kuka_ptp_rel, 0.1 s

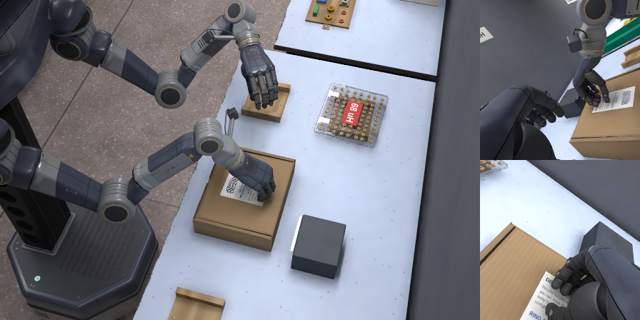R joints -12 62 -15 63 4 -90 27, 650 -4 83, -3 10 -99, 100 -1 -3, 18, tips 15 30 124, 21 63 125, 4 63 125, -12 64 122, -27 66 109. L joints 10 59 19 75 52 -106 -52, 597 192 183, 26 -43 -87, -45 74 -50, 60, tips 15 -9 125, 21 -84 126, 4 -84 126, -13 -85 122, -27 -87 109. Torso joints 426. Base. Camera 842 -820 1335, -16 57 -81, 96 27 -1

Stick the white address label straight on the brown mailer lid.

R: PTP_REL {A1 0.96, A2 -0.85, A3 -0.23, A4 3.69, A5 -0.54, A6 -1.61, A7 -0.46}
R: GRIP(38.0)
R: SET_thumb({thumb_x 0.1, thumb_y -8.1, thumb_z 0.0})
R: SET_index({index_x 0.0, index_y 7.9, index_z 0.0})
R: SET_middle({middle_x 0.0, middle_y 8.2, middle_z -0.1})
R: SET_ring({ring_x 0.0, ring_y 5.3, ring_z 0.0})
R: SET_little({little_x 0.0, little_y 7.5, little_z 0.0})
L: PTP_REL {A1 -0.02, A2 -0.02, A3 0.00, A4 0.10, A5 0.01, A6 -0.03, A7 0.05}
L: GRIP(59.8)
